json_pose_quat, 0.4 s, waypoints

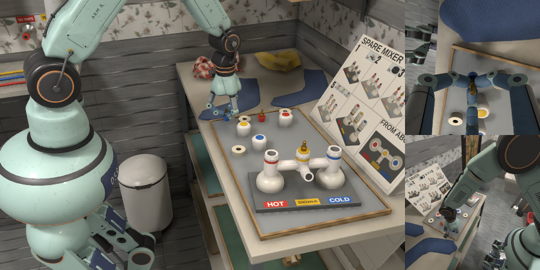R 398 219 50, 0 1 -100, 100 -4 0, 9, tips 0 -12 132, 11 6 132, -11 6 132. Base. Camera 366 -806 645, -4 84 -54, 100 1 -6
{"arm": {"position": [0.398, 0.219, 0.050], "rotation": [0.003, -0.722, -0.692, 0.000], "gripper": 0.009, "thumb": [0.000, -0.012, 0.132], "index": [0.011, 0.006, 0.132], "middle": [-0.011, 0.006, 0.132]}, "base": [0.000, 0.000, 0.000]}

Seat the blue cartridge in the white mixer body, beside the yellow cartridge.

{"arm": {"position": [0.485, 0.113, 0.118], "gripper": 0.000, "thumb": [0.000, -0.007, 0.128], "index": [0.003, 0.002, 0.126], "middle": [-0.003, 0.002, 0.126]}}
